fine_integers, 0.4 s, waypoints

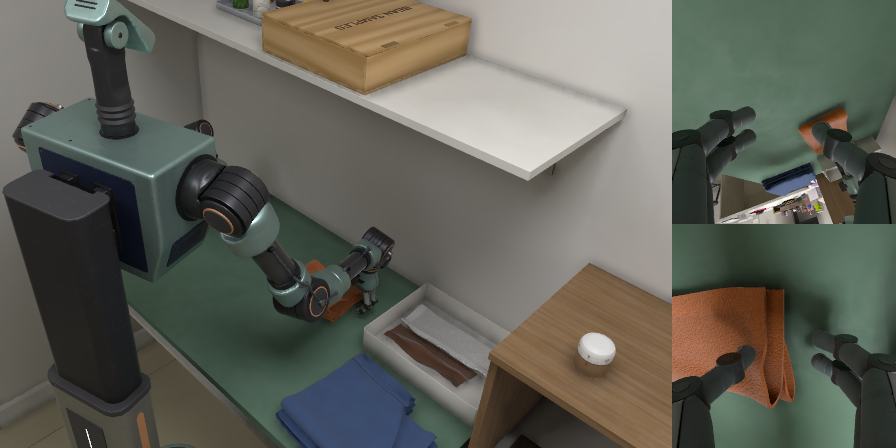R 528 -273 43, 8 26 -96, -29 -92 -27, 50, tips 0 -35 146, 12 33 147, -12 33 146. L 585 187 152, -11 -50 -86, 73 -62 27, 51, tips 0 34 145, 12 -33 147, -12 -34 147. Base. Camera -685 -837 1243, 72 38 -58, 49 -87 4
52821,-27336,4254,-28377,4324,-559,5048,0,-3453,14560,1152,3314,14670,-1151,3296,14645,58451,18685,15175,24573,10374,-4210,5069,0,3435,14515,1152,-3337,14660,-1152,-3351,14673,0,0,0

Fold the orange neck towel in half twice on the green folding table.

50064,-25056,5626,-26352,4008,-1073,5052,0,-3455,14556,1151,3353,14666,-1151,3283,14649,58438,18694,15178,24567,10370,-4206,5108,0,3440,14511,1152,-3328,14661,-1152,-3361,14667,-4,10,2
